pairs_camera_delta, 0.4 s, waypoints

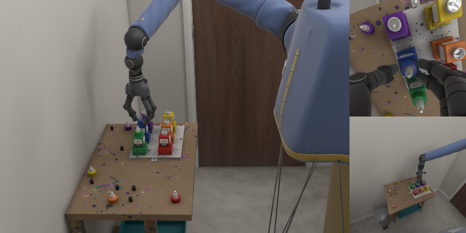R -149 7 1791, 7 88 46, 90 15 -40, 35, tips 0 -30 176, 15 28 178, -15 28 178. Base. Camera 946, -6 -89 -46

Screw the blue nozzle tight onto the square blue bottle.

position x=+0 y=+1 z=-2 rotation rx=-2.9 ry=-40.2 rz=-21.1 grip=+1 thumb thumb_x=+0 thumb_y=+0 thumb_z=+0 index index_x=+0 index_y=-1 index_z=+0 middle middle_x=+0 middle_y=+0 middle_z=+0
